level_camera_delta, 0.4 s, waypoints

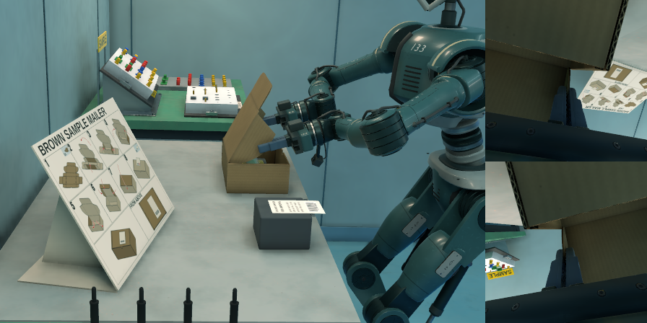R 55 473 1880, -96 27 -7, 7 -1 -100, 3. L 71 476 1654, -95 28 -9, 10 2 -100, 3. Base. Camera 1398, 1 30 95, 100 -4 0

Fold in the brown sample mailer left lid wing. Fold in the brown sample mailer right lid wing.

R527520501500498505512 L510522503499502512503
